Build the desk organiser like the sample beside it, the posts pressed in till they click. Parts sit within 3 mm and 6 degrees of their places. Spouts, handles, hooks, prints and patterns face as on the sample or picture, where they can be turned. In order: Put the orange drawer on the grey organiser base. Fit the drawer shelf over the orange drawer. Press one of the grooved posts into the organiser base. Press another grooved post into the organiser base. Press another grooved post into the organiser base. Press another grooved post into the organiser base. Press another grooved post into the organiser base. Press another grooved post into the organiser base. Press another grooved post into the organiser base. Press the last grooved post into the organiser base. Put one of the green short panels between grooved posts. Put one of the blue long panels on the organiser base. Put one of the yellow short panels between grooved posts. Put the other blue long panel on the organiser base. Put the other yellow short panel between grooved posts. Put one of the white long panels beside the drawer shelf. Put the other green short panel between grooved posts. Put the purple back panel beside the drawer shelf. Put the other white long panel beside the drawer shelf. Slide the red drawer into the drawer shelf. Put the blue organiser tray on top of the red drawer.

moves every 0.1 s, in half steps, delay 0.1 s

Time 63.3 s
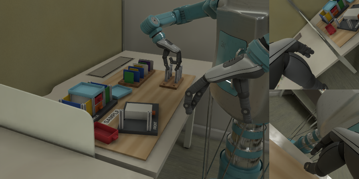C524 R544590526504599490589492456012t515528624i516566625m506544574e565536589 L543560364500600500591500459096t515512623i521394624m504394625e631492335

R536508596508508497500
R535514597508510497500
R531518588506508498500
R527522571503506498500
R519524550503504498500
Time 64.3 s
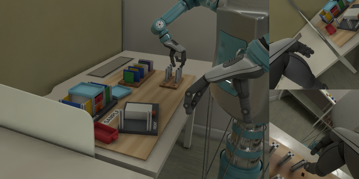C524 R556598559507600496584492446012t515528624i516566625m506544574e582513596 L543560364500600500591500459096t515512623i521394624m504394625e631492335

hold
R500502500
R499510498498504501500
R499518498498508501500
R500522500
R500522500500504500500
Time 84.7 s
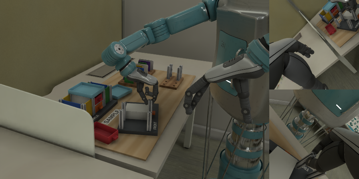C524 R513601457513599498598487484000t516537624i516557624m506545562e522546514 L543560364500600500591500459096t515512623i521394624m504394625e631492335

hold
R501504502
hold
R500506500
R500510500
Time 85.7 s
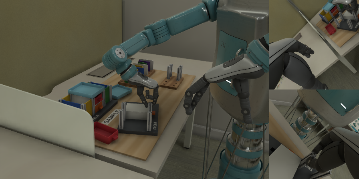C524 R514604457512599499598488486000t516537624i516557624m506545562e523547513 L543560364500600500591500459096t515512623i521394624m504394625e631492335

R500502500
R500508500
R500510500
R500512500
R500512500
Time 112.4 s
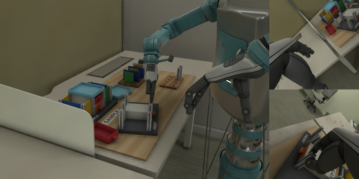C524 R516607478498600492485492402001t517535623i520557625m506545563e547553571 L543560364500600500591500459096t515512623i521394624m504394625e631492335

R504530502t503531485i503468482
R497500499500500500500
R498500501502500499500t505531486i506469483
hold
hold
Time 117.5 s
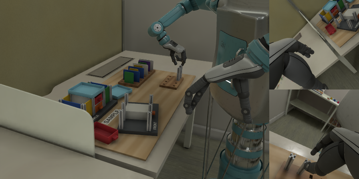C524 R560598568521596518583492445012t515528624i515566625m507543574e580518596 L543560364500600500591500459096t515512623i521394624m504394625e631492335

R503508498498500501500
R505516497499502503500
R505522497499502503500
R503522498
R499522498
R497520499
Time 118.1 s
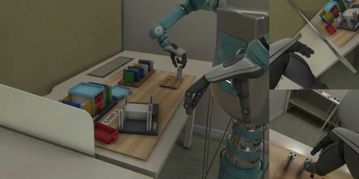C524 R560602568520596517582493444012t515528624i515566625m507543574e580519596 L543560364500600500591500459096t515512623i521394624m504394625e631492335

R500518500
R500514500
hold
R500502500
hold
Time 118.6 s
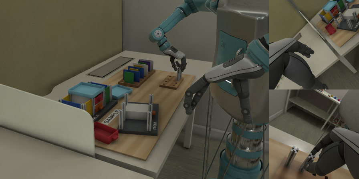C524 R560606568520596517583493444012t515528624i515566625m507543574e579521595 L543560364500600500591500459096t515512623i521394624m504394625e631492335

hold
Rt500504500i500496500
hold
Rt500504500i501495500
Rt500504500i501495500
Rt500504500i501495500
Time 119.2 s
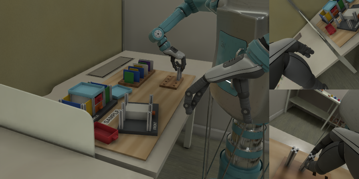C524 R560606568520596517583493444005t515532624i516561625m507543574e579521595 L543560364500600500591500459096t515512623i521394624m504394625e631492335

Ri500495500
Rt500509497i501491497
Rt502522491i504479490m500500497
Rt504533484i507469483
Rt504533484i505469483m500500497
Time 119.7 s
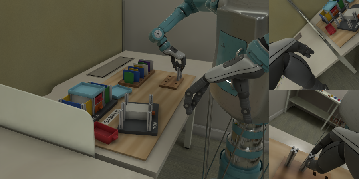C524 R560606568520596517583493444001t515535624i519558625m507543572e579521595 L543560364500600500591500459096t515512623i521394624m504394625e631492335

Ri504468482m500500497
Rt506532485i506469483m500500497
Rm500500497
hold
Rt506532484m500500497
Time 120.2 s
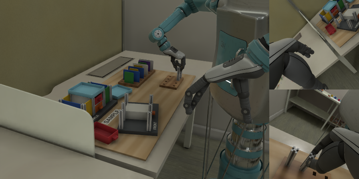C524 R560606568520596517583493444000t514535624i516558625m507544568e579521595 L543560364500600500591500459096t515512623i521394624m504394625e631492335

R500492500
R500476500
R496458493499502498500t507532484m500500497
R481450479499510498500
R463452463500518500500
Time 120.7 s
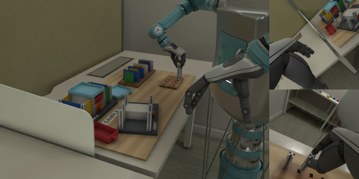C524 R560600567521596517582492443000t515536624i516558625m507544564e580519596 L543560364500600500591500459096t515512623i521394624m504394625e631492335

R444462446500524500500m500501499
R434474431500530500500
R429484427500534500500
R429490427500534500500e452540482
R429494427500534500500e449536479
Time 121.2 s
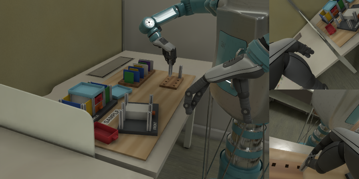C524 R544592551524596512565493424001t516535624i516558625m507545563e573526594 L543560364500600500591500459096t515512623i521394624m504394625e631492335

R429496425500534500500e447532475
R429498425500534500500
R429498427498534501500
R429500427498534501500
R429502427498534501500
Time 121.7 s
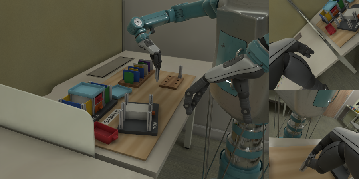C524 R525591531527596504538493408001t516535624i516558625m507545563e559535587 L543560364500600500591500459096t515512623i521394624m504394625e631492335

R431502426500534500500
R431504426501534502500
R431506426499532503500
R429510427499532503500
R429514427500534500500e458514456
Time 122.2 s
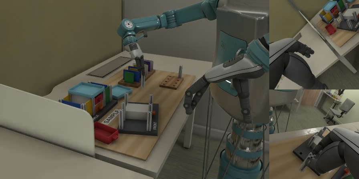C524 R507592511527596495509493401001t516535624i516558625m507545563e547542577 L543560364500600500591500459096t515512623i521394624m504394625e631492335

R435518433500532500500
R447524444499526503500
R463530460499518503500
R479532480501510502500
R491526494
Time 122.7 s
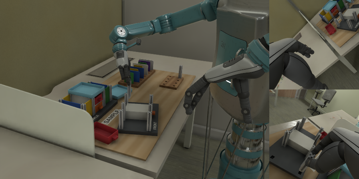C524 R493598496526596489486493401001t516535624i516558625m507545563e539546566 L543560364500600500591500459096t515512623i521394624m504394625e631492335

R499514498
R500504500498502501500
hold
R501500502500500500500
hold
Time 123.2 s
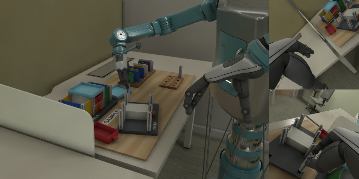C524 R492601496525596489485493401001t516535624i516558625m507545563e539548565 L543560364500600500591500459096t515512623i521394624m504394625e631492335

R501504502
R501508502
R501508502498498501500
R500508500
R500512500
R500512500
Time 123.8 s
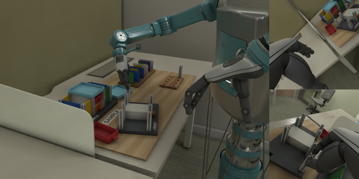C524 R492603496525596489486492401001t516535624i516558625m507545563e539549565 L543560364500600500591500459096t515512623i521394624m504394625e631492335

hold
hold
hold
R502502499
R500508500
R500512500
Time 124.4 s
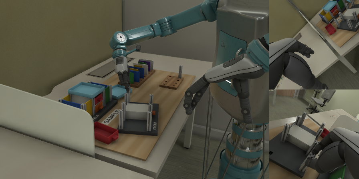C524 R492604496525596489486492401001t516535624i516558625m507545563e539549564 L543560364500600500591500459096t515512623i521394624m504394625e631492335

R500512500
R500512500
R500514500
R501518502t503532484
R501522502
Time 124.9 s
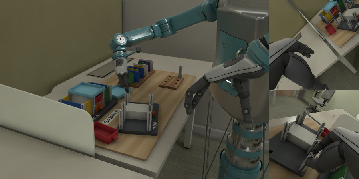C524 R492606496524596488486491401000t517536623i516558625m507545563e539550563 L543560364500600500591500459096t515512623i521394624m504394625e631492335

R501526502
R504530502
R501532502
R497502499500500500500
R500502500502500499500
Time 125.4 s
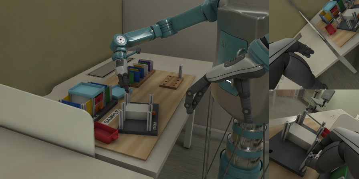C524 R492606496524596488486491401001t517535623i516557624m507545563e539551563 L544560364500600500591500459096t515512623i521394624m504394625e631492335

hold
hold
hold
hold
R500500500
hold
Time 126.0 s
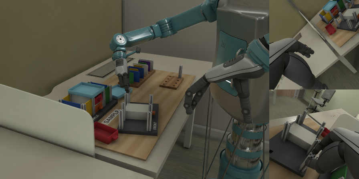C524 R492606496525596488486492401001t516535623i516557625m507545563e539551563 L543560364500600500591500459096t515512623i521394624m504394625e631492335

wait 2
Rt503531486i506470484
Rt501516494i503485494
Rt500499500i500500501
Ri500501500
Rt500499500i499501500
Rt500499500i500502499
Rt500497500i500503500
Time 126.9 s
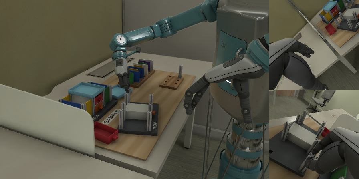C524 R492606496525596488486492401005t517532624i516560625m507545563e539551564 L543560364500600500591500459096t515512623i521394624m504394625e631492335

Rt499495500i499506500m500500502
Rt499495500m500499507
Rt499497500i499503500m500499505
Rm500498505
R500488500m499498504
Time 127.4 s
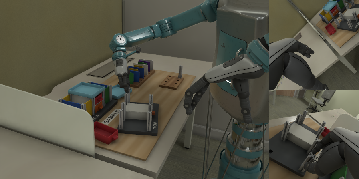C524 R492606496525596488486492401012t516528624i515566625m507543568e539551564 L543560364500600500591500459096t515512623i521394624m504394625e631492335

R500470500
R510454510501502502500m500500502
R525444526502504503500m500501502
R545448549502508503500
R562460569501510504500
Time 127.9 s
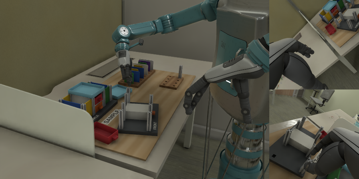C524 R496596499523597489484492402012t515527624i515566625m507542572e541547569 L543560364500600500591500459096t515512623i521394624m504394625e631492335

R572474582502510506500m500501501
R576484584502510506500m500501501
R576490584502510506500m500501501
R576492584502512506500m500501501
R576494584502512506500
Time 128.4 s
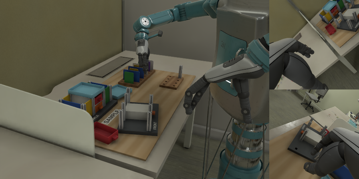C524 R515590521515598489475493403012t515527624i515566625m506543573e564534589 L543560364500600500591500459096t515512623i521394624m504394625e631492335

R576496584502510506500
R574498585502510506500
R574500585503512508500e586406502
R576502586503512508500
R577502585503510508500
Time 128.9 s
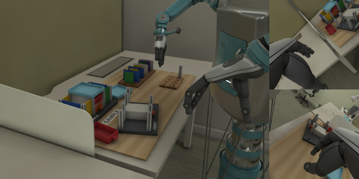C524 R536590545506599489464492407013t515527624i515566625m507544574e593504595 L543560364500600500591500459096t515512623i521394624m504394625e631492335

R576504584503510505500
R573506583503510505500
R574510585504510507500e585490479
R576514584504510507500e591510477
R569520574503510505500e577520479
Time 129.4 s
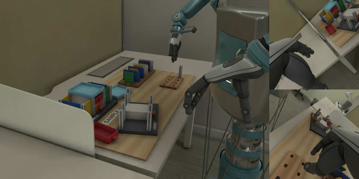C524 R554591565500600492456492410013t515527624i515566625m507544574e610496591 L543560364500600500591500459096t515512623i521394624m504394625e631492335

R556524561502508503500e559528484
R539526544504506502500e539530490
R522528526
R511520512
hold
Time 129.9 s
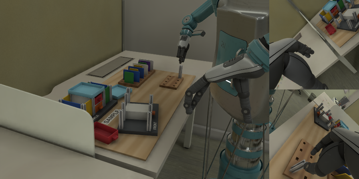C524 R565598578496600494451493413013t515527624i515566625m507544574e625504588 L543560364500600500591500459096t515512623i521394624m504394625e631492335

hold
hold
R496510501
R492518503497500499500
R494522502
R497520499
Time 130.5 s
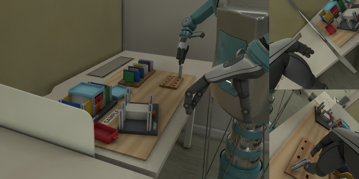C524 R564600578496600494451493413013t515527624i515566625m507544574e623505589 L543560364500600500591500459096t515512623i521394624m504394625e631492335

R500520500
R500520500
R500516500
R500512500
hold
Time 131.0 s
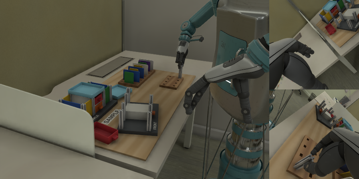C524 R564605578497600493451492413013t515527624i515566625m507544574e621508590 L543560364500600500591500459096t515512623i521394624m504394625e631492335

hold
hold
R500500500t500503500i501496500
hold
Rt500503500i500496500
Rt500503500i500496500
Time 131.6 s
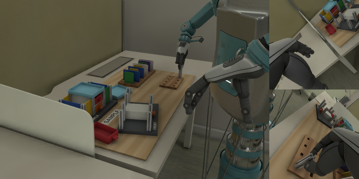C524 R564606578497600493451492413009t515529624i516563625m507544574e621509590 L543560364500600500591500459096t515512623i521394624m504394625e631492335

Ri500496500
Rt499503500i500496500
Ri500496500
Rt500503500i501496499
Rt501512496i502488495m500500497
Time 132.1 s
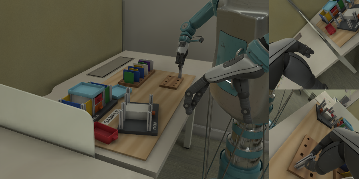C524 R564606578497600493451492413004t515532624i516559626m507544574e621509590 L543560364500600500591500459096t515512623i521394624m504394625e631492335

Rt503519493i504481492
Rt502520492i503482492m500500497
Rt503520493i503481492m500500497
Rm500500497
Rm500500497
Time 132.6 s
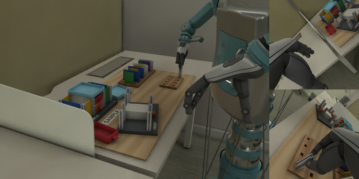C524 R564606578497600493451492413002t515534623i517557625m507544570e621509590 L543560364500600500591500459096t515512623i521394624m504394625e631492335

Rt503514495i499486494m500500497
R500490500m500500497
R500470500i498485494m500500497
R494452487t504515495i500486494m500500497
R482446466500498500500
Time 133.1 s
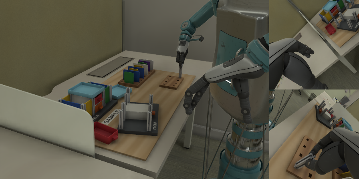C524 R564603578496600493451492413002t515533624i518557625m507544566e622507590 L543560364500600500591500459096t515512623i521394624m504394625e631492335

R467454440500494500500
R455466419500492500500i502486495m500501499
R449478407500492500500
R448486402500492500500e440490519
R447492401498490501500e428498522
